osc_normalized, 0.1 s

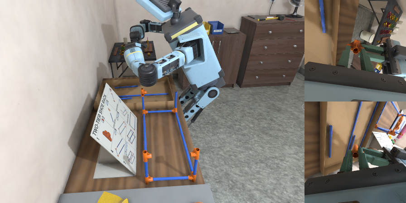R 414 -15 210, 3 71 -70, -52 61 60, 15. L 422 26 214, 1 -71 -71, 0 -71 71, 26. Base. Camera 313 1398 770, -1 -83 -55, -100 3 -3

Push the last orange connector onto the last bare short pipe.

[0.001, -0.013, 0.013, 0.000, 0.000, 0.000, 0.99, -0.001, 0.031, 0.034, 0.000, 0.000, 0.000, 0.52, 0.000, 0.000, 0.000]
